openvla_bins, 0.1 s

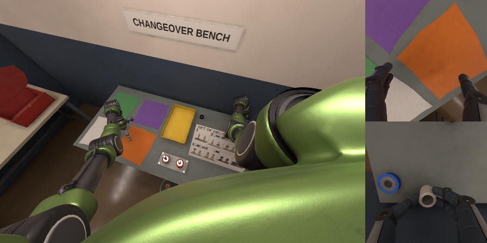R 479 -28 1050, 0 47 88, -98 -19 10, 23, tips 0 -20 144, 12 20 146, -12 21 146. L -416 67 934, 0 47 88, 37 82 -43, 126, tips 0 75 145, 12 -74 147, -12 -74 147. Base. Head -22 62. Camera 981, 0 -47 -88

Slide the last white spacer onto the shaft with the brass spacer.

112 122 123 127 125 121 16 128 128 128 128 128 128 128 128 128 128 128 128 128 128 128 255 128 128 128 128 128 128 128 128 128 128 128 128 128 128
